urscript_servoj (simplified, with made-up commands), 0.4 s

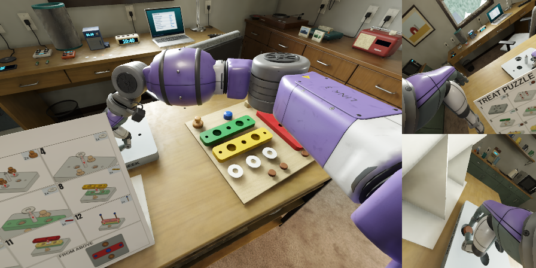R joints 114 24 -89 83 99 -53 -26, 550 41 71, -1 0 -100, 19 98 0, 8, tips 18 30 107, 18 62 108, 6 44 65, -10 42 58. L joints 143 82 -70 105 89 -95 23, 453 398 348, 0 0 -100, -100 0 0, 96, tips 15 12 123, 21 -106 124, 4 -106 125, -13 -107 122. Torso joints 360. Base. Head -27 45. Camera 178 -37 441, 62 -32 -71, -46 -89 0
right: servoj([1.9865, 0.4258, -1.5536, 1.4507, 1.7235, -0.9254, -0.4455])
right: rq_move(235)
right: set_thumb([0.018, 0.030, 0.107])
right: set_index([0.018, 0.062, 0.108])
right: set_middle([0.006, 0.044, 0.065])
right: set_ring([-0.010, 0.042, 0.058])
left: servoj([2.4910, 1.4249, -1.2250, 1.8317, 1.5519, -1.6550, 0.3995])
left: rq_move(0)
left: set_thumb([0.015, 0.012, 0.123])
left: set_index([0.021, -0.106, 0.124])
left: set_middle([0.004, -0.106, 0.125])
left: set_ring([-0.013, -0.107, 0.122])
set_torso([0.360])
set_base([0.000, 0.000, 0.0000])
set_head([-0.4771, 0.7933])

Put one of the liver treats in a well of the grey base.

right: servoj([1.9468, 0.3326, -1.5605, 1.3182, 1.7503, -0.9165, -0.5514])
right: rq_move(255)
right: set_thumb([0.017, 0.032, 0.105])
right: set_index([0.018, 0.057, 0.106])
left: servoj([2.4883, 1.4273, -1.2267, 1.8338, 1.5526, -1.6513, 0.3999])
set_torso([0.361])
